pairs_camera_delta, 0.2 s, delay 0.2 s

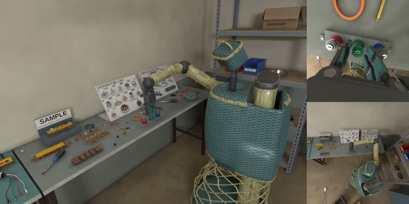R -20 77 1525, 6 92 38, 75 -29 59, 42. Base. Camera 735, -6 -92 -39

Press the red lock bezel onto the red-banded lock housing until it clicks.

position x=+8 y=-33 z=+3 rotation rx=-0.1 ry=-0.4 rz=-0.2 grip=+4 | base forward=+0 left=+0 turn_left=+0.0
